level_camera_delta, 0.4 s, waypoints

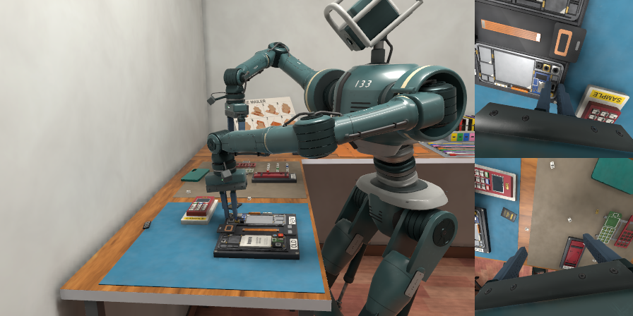R -12 231 1284, -1 100 -1, -31 0 95, 110. L -33 397 974, 10 100 -2, -99 10 13, 13. Base. Camera 429, -1 23 97, 100 4 0

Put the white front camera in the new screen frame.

R500500500 L500488499500500500501 B500500500
